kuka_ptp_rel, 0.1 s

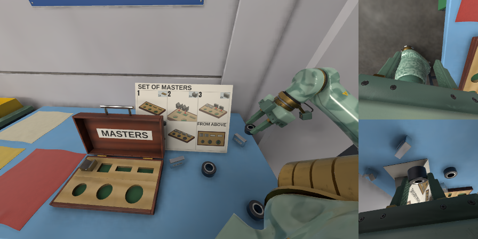R joints 135 128 -94 124 -118 119 -88, 292 -498 948, 36 26 -90, -73 67 -9, 39. L joints 79 68 -56 131 -137 129 -135, 405 290 909, 1 -1 -100, 51 -86 1, 70. Torso joints 215. Base. Head -38 38. Camera 189 -53 1261, 62 -48 -62, -62 -79 0

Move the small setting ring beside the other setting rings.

R: PTP_REL {A1 1.48, A2 2.91, A3 -1.23, A4 1.06, A5 0.93, A6 0.38, A7 -1.21}
R: GRIP(29.2)
L: PTP_REL {A1 0.28, A2 0.01, A3 0.07, A4 0.05, A5 0.08, A6 0.25, A7 -0.08}
SET_torso({t1 -1.3})
